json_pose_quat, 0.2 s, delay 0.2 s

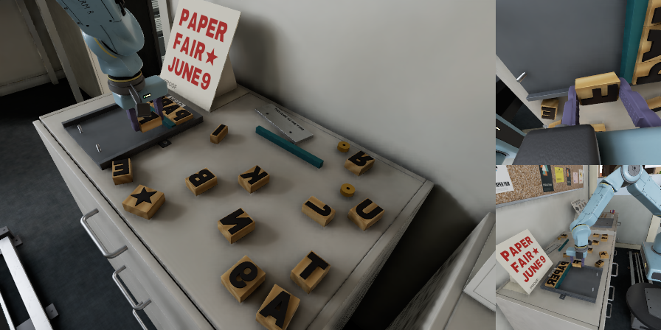R 527 291 50, 0 0 -100, 100 0 0, 49. Base. Camera 305 -266 434, 53 52 -67, 71 -70 2
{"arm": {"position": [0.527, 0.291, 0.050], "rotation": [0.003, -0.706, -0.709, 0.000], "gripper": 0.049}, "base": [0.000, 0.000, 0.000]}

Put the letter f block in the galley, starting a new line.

{"arm": {"position": [0.528, 0.290, 0.033], "rotation": [0.001, -0.706, -0.709, -0.003], "gripper": 0.040}}
